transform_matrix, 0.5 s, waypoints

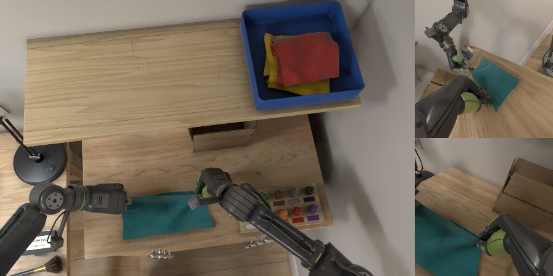R 511 -181 41, -14 35 -93, 99 -4 -17, 0, tips 17 38 125, 24 49 125, 8 49 126, -10 43 56, -22 42 51. L 529 36 43, 18 -17 -97, 31 94 -10, 0, tips 15 -44 125, 24 -51 126, 5 -49 126, -10 -43 56, -22 -42 51. Base. Camera 337 -149 1044, 31 -8 -95, -22 -98 1
right matrix: 0.097 0.985 -0.140 0.511 0.936 -0.043 0.349 -0.181 0.338 -0.165 -0.926 0.041; gripper: 0.000; thumb: 0.017 0.038 0.125; index: 0.024 0.049 0.125; middle: 0.008 0.049 0.126; ring: -0.010 0.043 0.056; little: -0.022 0.042 0.051
left matrix: -0.933 0.312 0.177 0.529 0.285 0.944 -0.165 0.036 -0.218 -0.104 -0.970 0.043; gripper: 0.000; thumb: 0.015 -0.044 0.125; index: 0.024 -0.051 0.126; middle: 0.005 -0.049 0.126; ring: -0.010 -0.043 0.056; little: -0.022 -0.042 0.051
base: 0.000 0.000 0.000

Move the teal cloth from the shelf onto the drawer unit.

right matrix: 0.098 0.985 -0.139 0.512 0.936 -0.043 0.350 -0.182 0.339 -0.164 -0.926 0.039; thumb: 0.016 0.056 0.119; index: 0.022 0.042 0.122; middle: 0.005 0.040 0.121; little: -0.021 0.042 0.051
left matrix: -0.934 0.310 0.179 0.530 0.283 0.945 -0.163 0.036 -0.219 -0.101 -0.970 0.041; thumb: 0.016 -0.062 0.119; index: 0.021 -0.041 0.122; middle: 0.005 -0.040 0.121
